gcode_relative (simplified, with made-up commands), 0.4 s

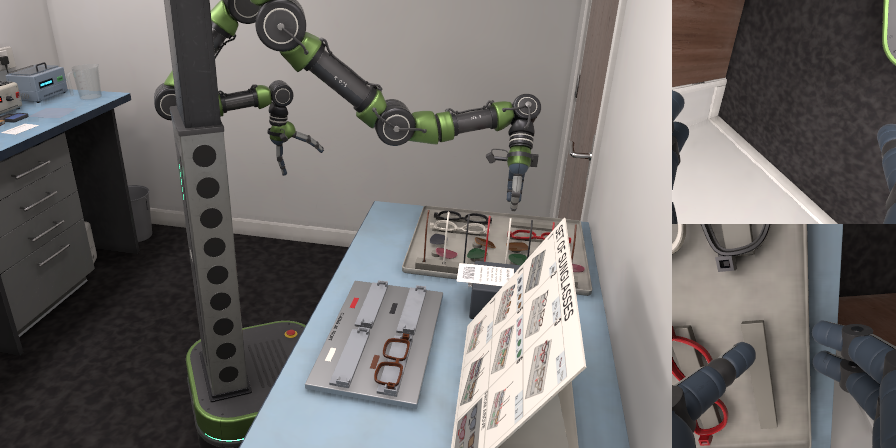R 652 -440 965, 0 0 -100, 55 83 0, 39, tips 0 -28 146, 12 27 147, -12 27 147. L 239 190 919, 51 -16 -85, -82 20 -53, 126, tips 0 75 145, 12 -74 147, -12 -74 147. Base. Camera -274 -1724 1652, 28 85 -44, 95 -32 -2

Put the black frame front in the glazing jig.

T1 G91 G1 X-3.9 Y2.6 Z3.6 A-0.1 B-0.3 C0.0 S39.0
T2 G91 G1 X-3.4 Y2.4 Z0.3 A-0.1 B-0.3 C0.0 S126.1
M100 (base) -87.3 42.7 -0.3
